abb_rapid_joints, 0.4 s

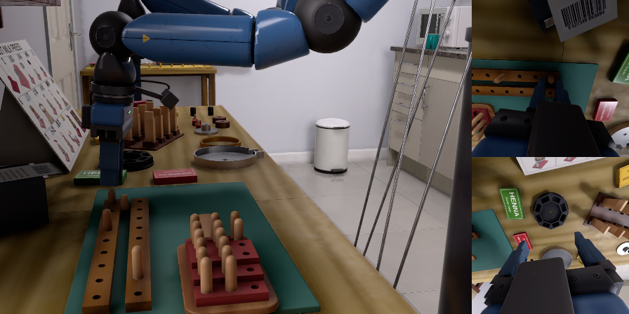R joints 5 27 87 0 -114 -5, 582 -261 166, 0 0 -100, 0 -100 0, 94. L joints -18 34 58 -1 -87 9, 623 44 70, 8 -1 -100, -15 -99 0, 22. Torso joints 716. Base. Camera 569 869 316, -18 -95 -26, -98 18 0
T_ROB_R: MoveAbsJ [5.1,27.2,86.7,0.0,-113.9,-5.2], vmax, fine, tool0;
T_ROB_R: g_MoveTo 94.0;
T_ROB_L: MoveAbsJ [-17.9,33.6,58.5,-0.9,-87.2,9.1], vmax, fine, tool0;
T_ROB_L: g_MoveTo 22.1;
Set_torso [716.3];
Set_base [0.0,0.0,0.0];

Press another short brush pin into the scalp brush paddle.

T_ROB_R: MoveAbsJ [5.2,27.3,86.6,0.0,-113.9,-5.2], vmax, fine, tool0;
T_ROB_L: MoveAbsJ [-18.0,34.1,57.1,-0.9,-86.1,9.2], vmax, fine, tool0;
Set_base [-0.1,0.1,0.0];
